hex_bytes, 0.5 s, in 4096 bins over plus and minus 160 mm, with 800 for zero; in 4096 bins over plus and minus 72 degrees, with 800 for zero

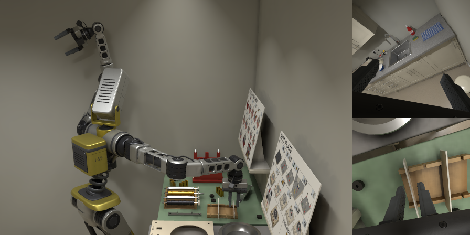R 260 883 1513, -1 100 1, -100 -1 10, 23. L -602 182 1933, -89 42 -20, 21 75 63, 110. Base. Camera 1806, 0 29 96, 100 1 0

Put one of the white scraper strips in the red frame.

8027ED93F800800800CAF800800800800800800000800800800
